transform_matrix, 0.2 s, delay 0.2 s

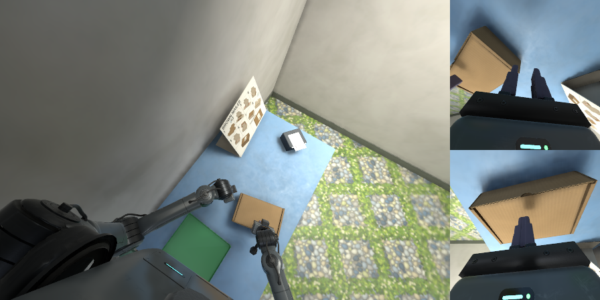R 266 -147 924, 25 3 -97, -14 99 0, 0. L 320 63 963, 13 -12 -98, 66 75 0, 30. Base. Camera 209 28 1878, 32 18 -93, 49 -87 0
right matrix: -0.958 -0.142 0.249 0.266 -0.139 0.990 0.032 -0.147 -0.251 -0.003 -0.968 0.924; gripper: 0.000
left matrix: -0.736 0.664 0.131 0.320 0.654 0.747 -0.116 0.063 -0.175 0.001 -0.985 0.963; gripper: 0.030
base: 0.000 0.000 0.000

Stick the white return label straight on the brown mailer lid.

right matrix: -0.971 -0.143 0.194 0.247 -0.140 0.990 0.028 -0.233 -0.196 0.000 -0.981 0.965; gripper: 0.044
left matrix: -0.736 0.665 0.131 0.320 0.654 0.747 -0.116 0.062 -0.175 0.001 -0.985 0.963
